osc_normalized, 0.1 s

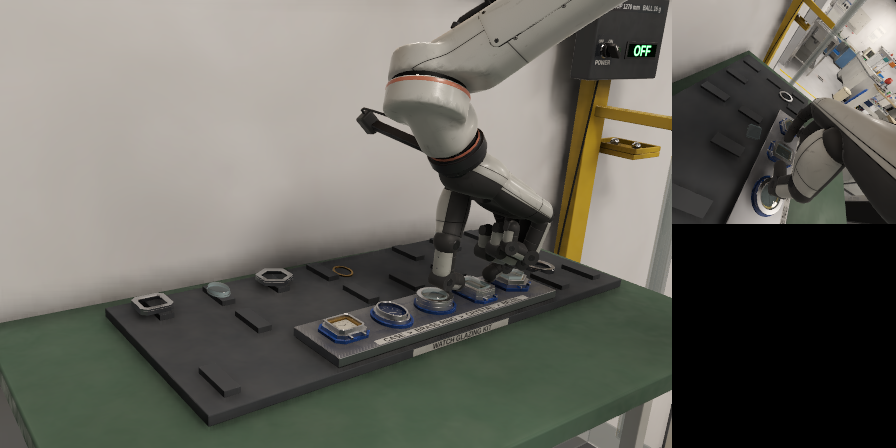R 503 344 35, 0 0 -100, 34 -94 0, 24, tips 24 34 155, 25 96 157, 9 64 90, -14 60 80, -31 59 73. Base. Camera -233 758 370, 91 -28 -30, -28 -96 5

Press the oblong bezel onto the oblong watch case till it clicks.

[0.029, 0.072, 0.032, 0.009, -0.028, 0.084, 0.57, -0.001, 0.015, -0.003, -0.001, -0.011, 0.000, 0.000, -0.004, 0.013, 0.006, -0.013, 0.011, 0.001, -0.009, 0.030, 0.000, 0.000, 0.000]
